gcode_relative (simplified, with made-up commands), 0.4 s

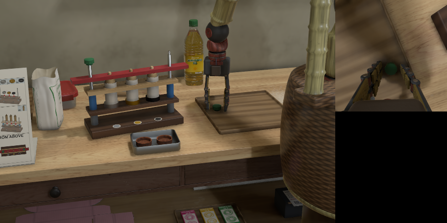R 600 64 30, -1 0 -100, 61 79 -1, 51. Camera -885 1020 742, 82 -42 -39, -46 -89 -3

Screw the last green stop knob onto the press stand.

G91 G1 X0.0 Y0.0 Z0.0 A0.0 B0.0 C0.0 S23.9
